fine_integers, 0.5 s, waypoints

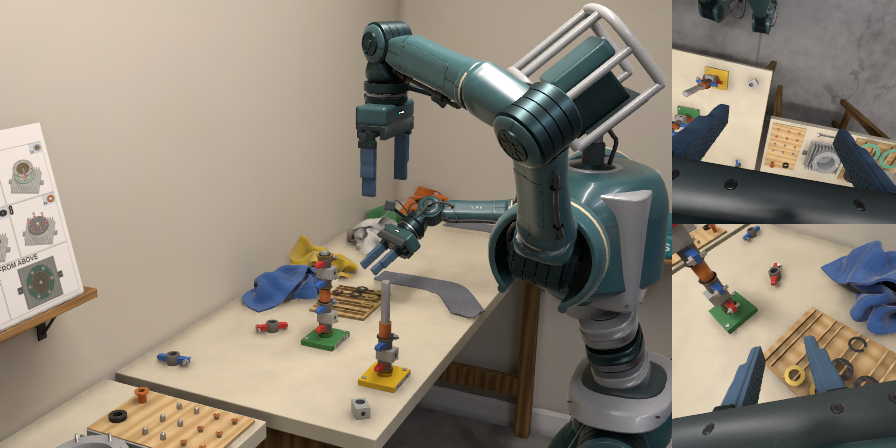R 580 -281 932, 47 68 -56, 81 -58 -1, 42. L 286 302 1308, 0 0 -100, 0 100 0, 110. Base. Camera -211 1429 1605, 44 -85 -29, -89 -46 0
58032,-28128,93240,-21788,-11167,-11424,4220,28634,30243,130778,-34,31402,-17,11000,0,0,0

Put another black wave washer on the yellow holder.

63362,-36057,87370,-22942,-9681,-12031,4220,28642,30246,130777,-34,31406,-13,11000,2,4,0
